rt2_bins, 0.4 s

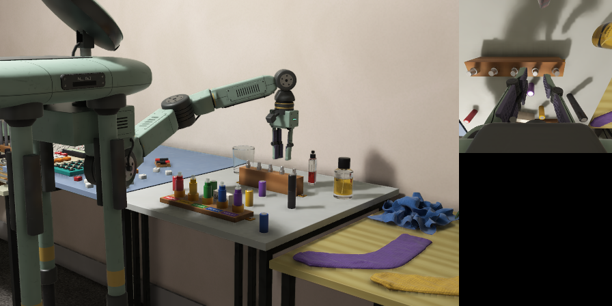R 808 -196 130, -1 0 -100, -9 -100 0, 30. Base. Camera -848 -1199 512, 79 58 -19, 60 -80 0

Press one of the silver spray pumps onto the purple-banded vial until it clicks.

0 129 128 120 128 128 128 192 128 128 128
